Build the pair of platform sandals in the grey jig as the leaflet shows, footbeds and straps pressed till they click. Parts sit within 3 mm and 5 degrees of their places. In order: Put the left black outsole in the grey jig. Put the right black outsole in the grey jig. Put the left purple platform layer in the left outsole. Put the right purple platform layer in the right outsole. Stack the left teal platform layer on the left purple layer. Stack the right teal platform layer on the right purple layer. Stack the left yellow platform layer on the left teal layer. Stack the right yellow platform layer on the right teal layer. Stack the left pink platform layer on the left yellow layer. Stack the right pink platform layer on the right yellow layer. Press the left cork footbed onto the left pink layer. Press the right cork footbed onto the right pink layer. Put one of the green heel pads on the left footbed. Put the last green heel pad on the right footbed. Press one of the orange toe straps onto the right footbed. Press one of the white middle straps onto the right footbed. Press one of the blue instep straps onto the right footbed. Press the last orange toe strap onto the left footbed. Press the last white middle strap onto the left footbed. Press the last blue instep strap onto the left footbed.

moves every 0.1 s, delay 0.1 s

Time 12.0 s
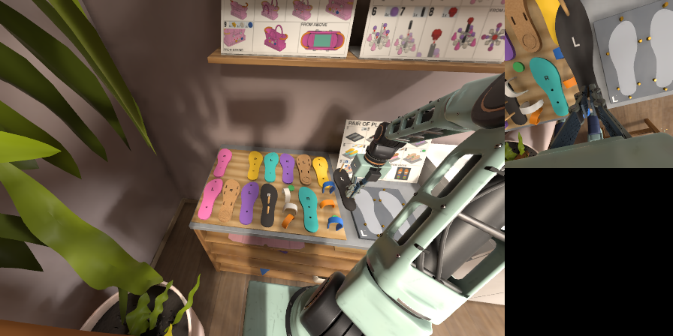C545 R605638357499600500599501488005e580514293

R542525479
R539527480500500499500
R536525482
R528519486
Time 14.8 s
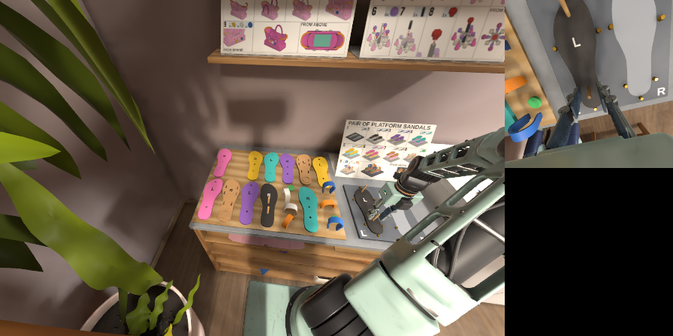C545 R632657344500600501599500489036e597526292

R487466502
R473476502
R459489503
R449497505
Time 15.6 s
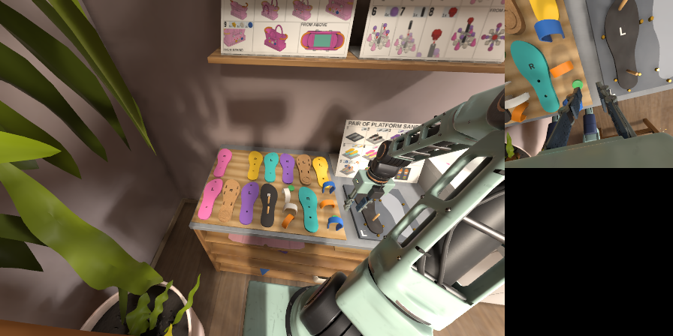C545 R600645347501600501599499489036e579512290

R445501505500501501500e481493504
R445501504
R445501504
R445501505
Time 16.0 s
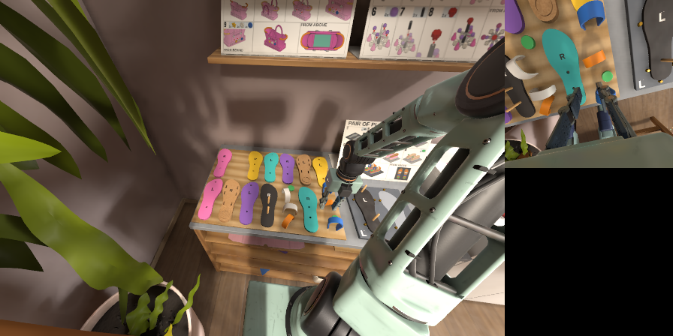C545 R576646348501600500599499488036e569508293

R445501505
R446501505
R445501505
R444501505
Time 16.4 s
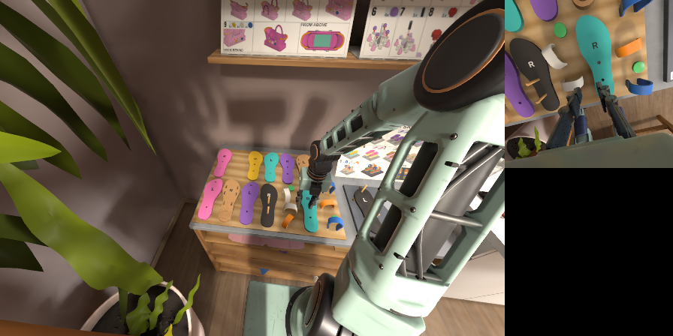C545 R552646350501600500599499488036e558507296

R445501505
R446501505
R450501504
R461501503
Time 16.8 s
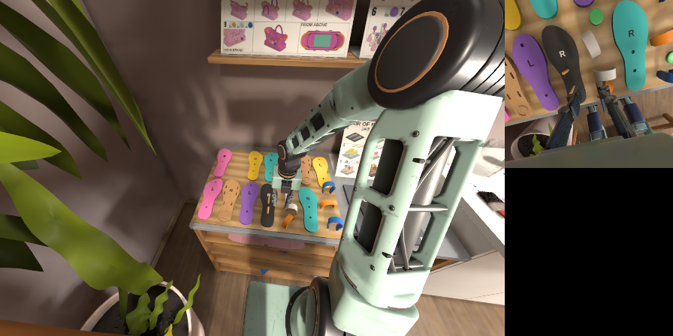C545 R529647352501600500599499488036e548507300

R475500502
R488500501
hold
hold
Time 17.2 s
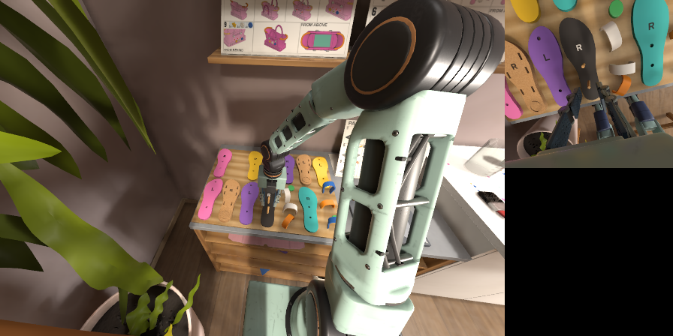C545 R519647352501600500599499488036e543508303

hold
R500509500
R500518499500500501500
R500526499e503513519
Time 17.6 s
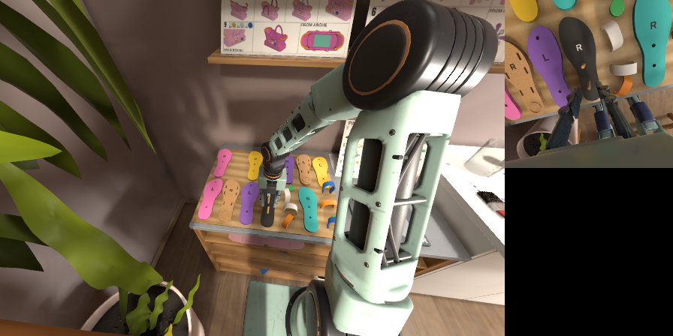C545 R519649353500600500599500488036e543509304

R500528499
R500524500
R500516500
R500508500
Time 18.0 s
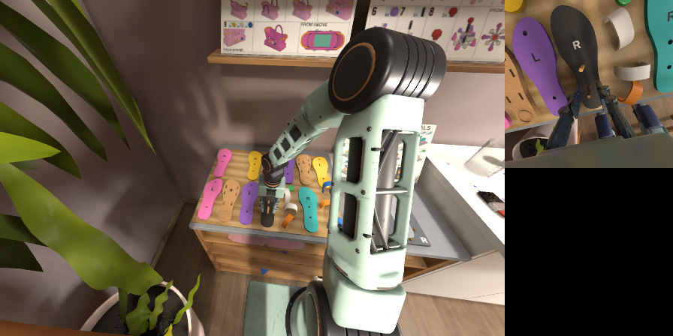C545 R519660352499600500599501488036e543515312

hold
hold
R500499500500500500464
hold
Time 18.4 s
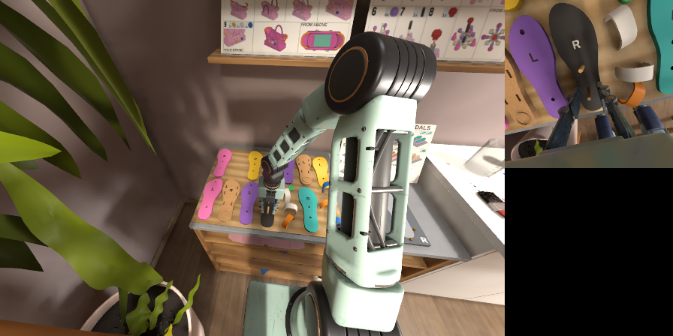C545 R519661352499600500599501488036e542516314

R500500500
hold
hold
hold
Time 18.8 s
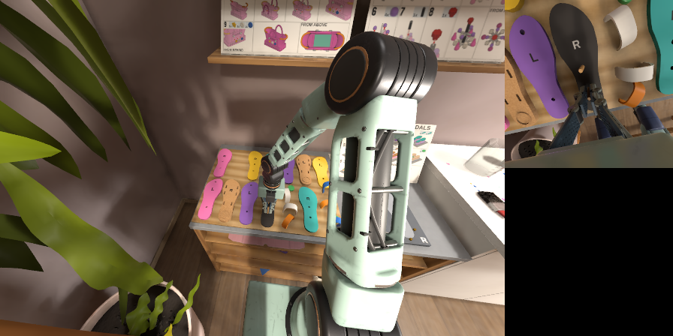C545 R519661352499600500599501488007e542516313

hold
hold
R500498500
R500489500
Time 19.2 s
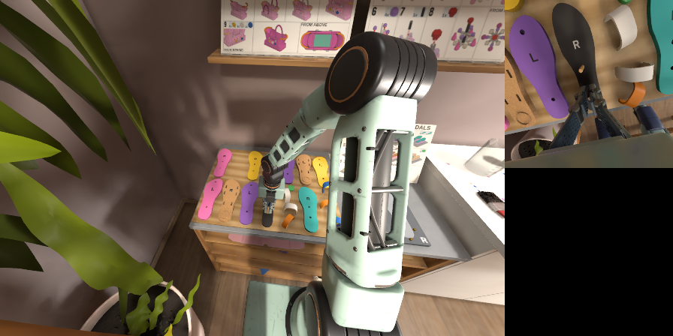C545 R519661352499600500599501488005e542516313

R501478500
R505464499
R511455499
R523462498
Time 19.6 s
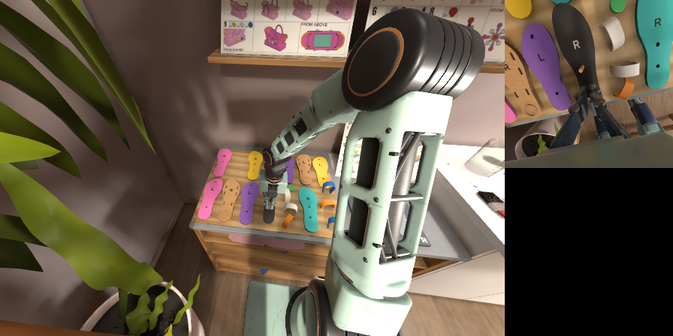C545 R521650352499600500599501488005e544511306

R535476498
R547487497
R554493496
R556495495
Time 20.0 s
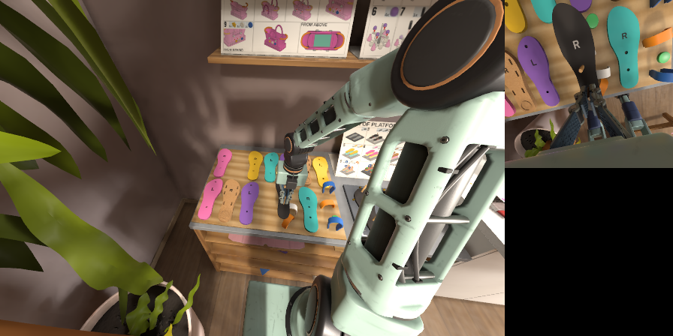C545 R537640351499600500599501488005e550505295

R556496495
R556496496
R557496496
R557496495
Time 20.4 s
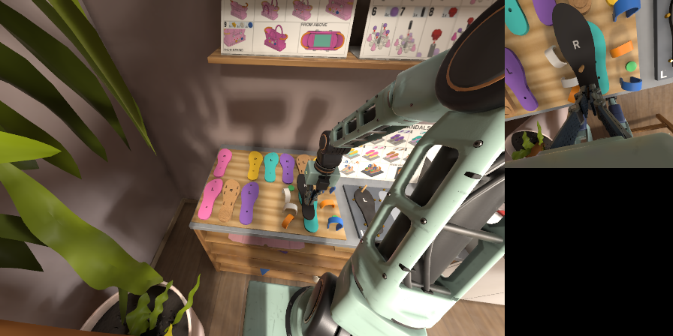C545 R561638349499600500599501488005e558504290

R556497495e522503493
R556498495
R556499495
R555500496
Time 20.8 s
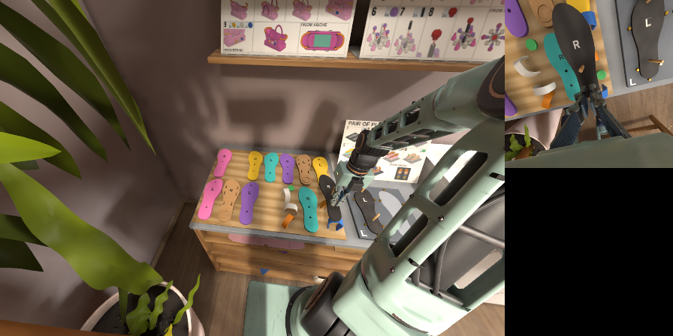C545 R586637347498600500599502488005e567506287

R555501495
R555501495
R556501495
R556502495
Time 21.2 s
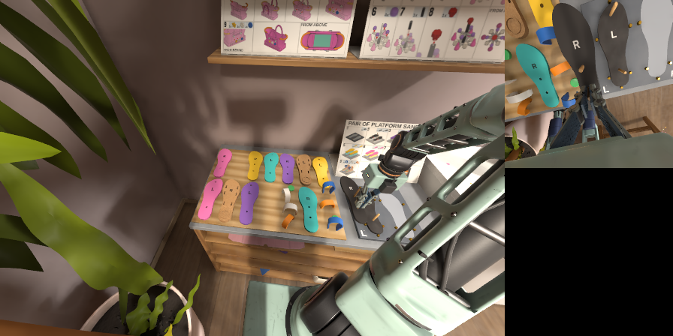C545 R610638346498600500599502488005e578510287

R556502495
R556502496
R555504496
R553512496e529524500
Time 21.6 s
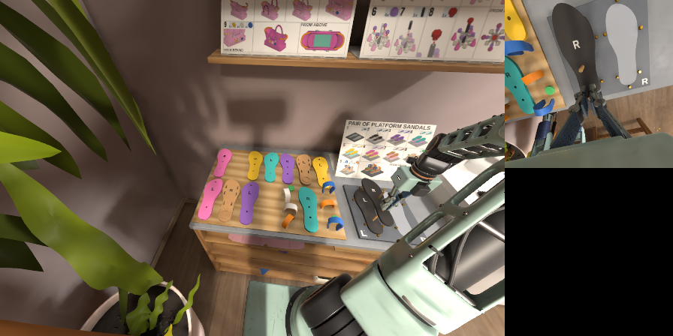C545 R634639344498600500599502488005e589517288

R550520495500499498500e530529502
R546527496
R540529498
R531524498
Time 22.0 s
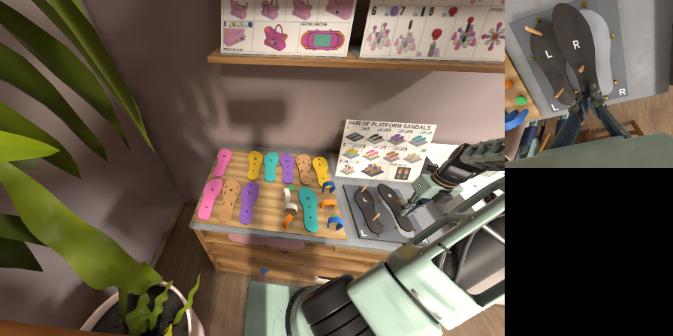C545 R655648342499600500599501489005e603530289

R520516498
R509507500
hold
hold
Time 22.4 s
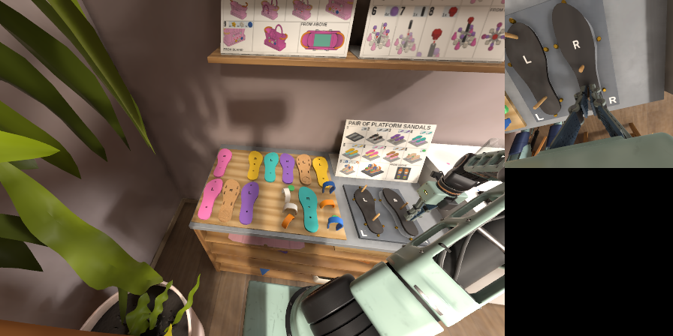C545 R663654342499600500599501489005e609538290

hold
R500505501501501501500
R500510501
R500512501
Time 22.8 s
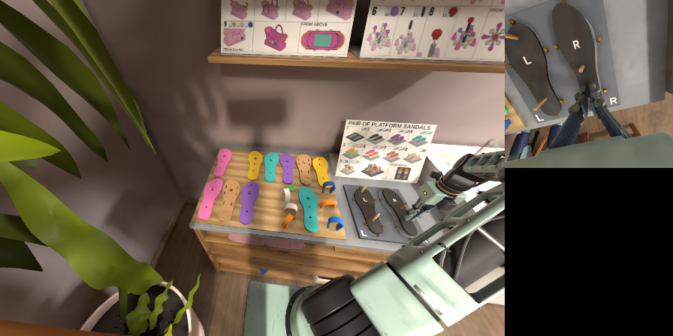C545 R663656342499600501599501488005e609539290

R500509501
R500505500
hold
hold
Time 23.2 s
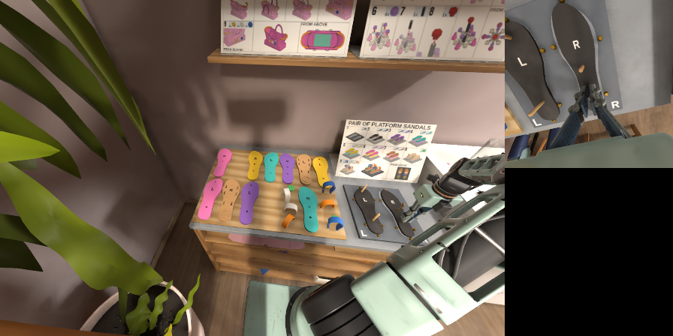C545 R663659342499600501599501488005e610541291

hold
R500500500500500500530
hold
hold
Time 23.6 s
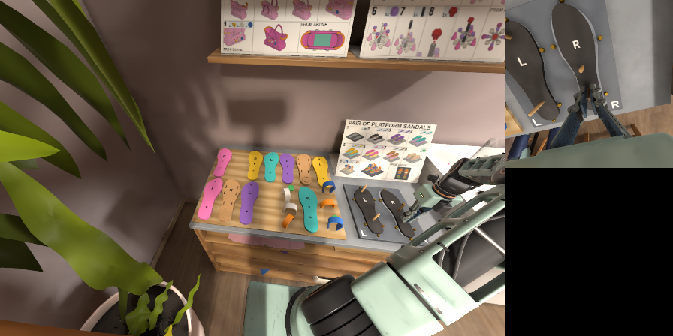C545 R663659342499600501599501488012e610541291

hold
hold
hold
R499499500
R499490500
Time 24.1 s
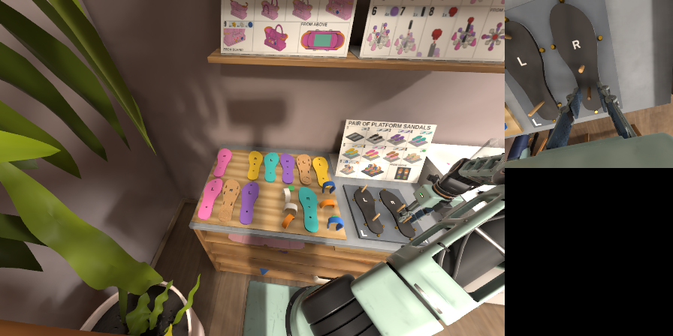C545 R663659342499600501599501488036e610541291

R498480501
R494469501
R488463501
R475471502
